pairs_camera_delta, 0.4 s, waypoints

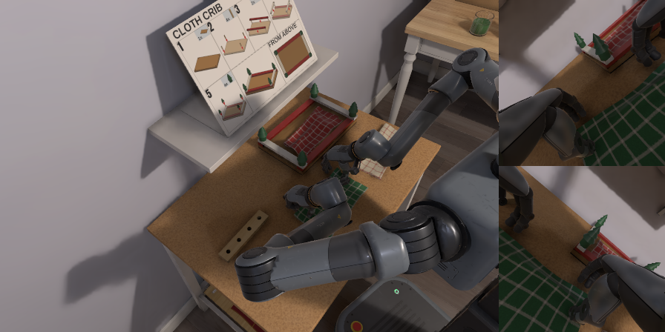R 298 23 1285, 12 64 76, -74 -45 50, 44, tips 16 16 123, 26 77 124, 6 77 124, -13 40 67. L 170 138 1206, 9 66 75, 73 47 -50, 45, tips 17 -16 124, 26 -77 124, 6 -78 124, -13 -40 67. Base. Camera 1058, -9 -63 -77

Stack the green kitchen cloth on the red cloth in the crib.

R: position x=+2 y=+7 z=+7 grip=+1 thumb thumb_x=+0 thumb_y=+0 thumb_z=+0 index index_x=+0 index_y=+0 index_z=+0 middle middle_x=+0 middle_y=+0 middle_z=+0 ring ring_x=+0 ring_y=+0 ring_z=+0 | L: position x=+1 y=+7 z=+8 thumb thumb_x=+0 thumb_y=+0 thumb_z=+0 index index_x=+0 index_y=+0 index_z=+0 middle middle_x=+0 middle_y=+0 middle_z=+0 ring ring_x=+0 ring_y=+0 ring_z=+0 | base forward=+0 left=+0 turn_left=+0.0
